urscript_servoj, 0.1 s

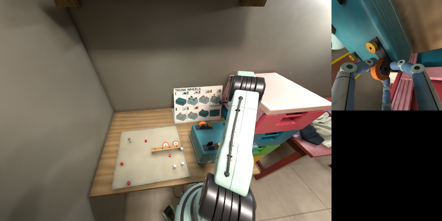R joints 64 53 61 -11 91 28, 157 -517 192, -46 28 -85, -8 -96 -27, 41, tips 0 -33 146, 15 9 142, -30 17 147. Torso joints 282. Base. Camera 38 160 757, 58 -44 -69, -60 -80 0
servoj([1.1169, 0.9173, 1.0615, -0.1884, 1.5809, 0.4905])
rq_move(182)
set_thumb([0.000, -0.033, 0.146])
set_index([0.015, 0.009, 0.142])
set_middle([-0.030, 0.017, 0.147])
set_torso([0.282])
set_base([0.000, 0.000, 0.0000])

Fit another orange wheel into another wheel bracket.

rq_move(209)
set_thumb([0.000, -0.030, 0.145])
set_middle([-0.027, 0.014, 0.146])
